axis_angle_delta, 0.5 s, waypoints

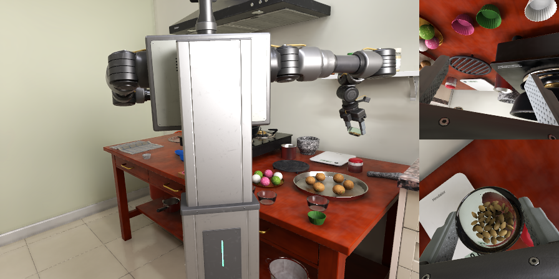R 403 -757 185, 17 -40 -90, -96 -27 -6, 69. L 477 -55 179, -1 -64 -77, 100 -2 0, 92. Base. Camera -813 74 451, 97 -8 -21, -9 -100 -4

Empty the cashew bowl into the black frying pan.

right position: 2.7 5.6 3.0; rotation: 0.76 0.13 -0.63 8.2; gripper: 6.5
left position: 0.0 0.0 0.0
base: 0.0 0.0 0.0
